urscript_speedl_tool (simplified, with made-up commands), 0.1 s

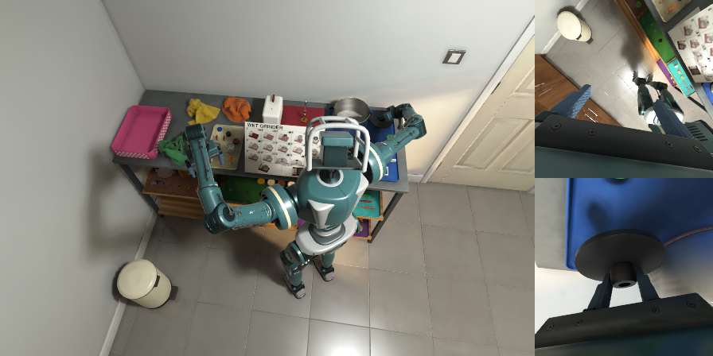R 626 1502 1339, -33 78 53, -84 1 -54, 40. L -278 1060 705, 0 100 0, 88 0 48, 110. Base. Camera 1578, -4 85 52, 100 4 0

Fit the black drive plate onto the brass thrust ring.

right: speedl(in_tool([-0.163, 0.020, -0.165, -0.19, 0.00, -0.22]), a=5)
right: rq_move(186)
left: speedl(in_tool([0.000, 0.000, 0.000, 0.00, 0.00, 0.00]), a=5)
left: rq_move(0)
set_base([0.000, 0.000, 0.00])
